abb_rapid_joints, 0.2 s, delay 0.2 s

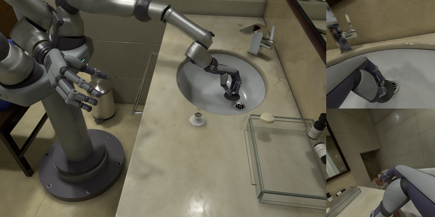R joints -10 12 137 42 -56 21, 507 -296 1008, 81 26 -52, 41 -89 19, 106, tips 16 -12 136, 28 115 137, 6 116 138, -18 116 134. L joints 2 82 32 109 -30 -85, 816 208 697, 38 -18 -91, -68 -72 -15, 12, tips 17 -39 136, 24 -68 138, 6 -68 138, -13 -62 133. Camera 859 -717 1409, -28 68 -68, 93 37 -1
T_ROB_R: MoveAbsJ [-9.7,11.7,137.4,42.3,-55.6,20.8], vmax, fine, tool0;
T_ROB_R: g_MoveTo 105.6;
T_ROB_R: Set_thumb [16.4,-12.1,135.7];
T_ROB_R: Set_index [28.4,114.7,137.3];
T_ROB_R: Set_middle [5.5,115.7,137.9];
T_ROB_R: Set_ring [-17.6,115.8,133.9];
T_ROB_L: MoveAbsJ [1.9,81.7,31.8,109.5,-29.8,-85.3], vmax, fine, tool0;
T_ROB_L: g_MoveTo 12.3;
T_ROB_L: Set_thumb [16.8,-38.7,135.9];
T_ROB_L: Set_index [23.9,-67.6,137.9];
T_ROB_L: Set_middle [5.5,-67.5,137.6];
T_ROB_L: Set_ring [-12.7,-61.7,133.3];

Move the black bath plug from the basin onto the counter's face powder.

T_ROB_L: MoveAbsJ [-0.6,76.3,38.9,106.8,-31.6,-80.9], vmax, fine, tool0;
T_ROB_L: g_MoveTo 0.0;
T_ROB_L: Set_thumb [21.5,-75.0,117.4];
T_ROB_L: Set_index [21.9,-43.2,127.8];
T_ROB_L: Set_middle [5.5,-53.8,131.5];
T_ROB_L: Set_ring [-12.9,-61.2,133.1];
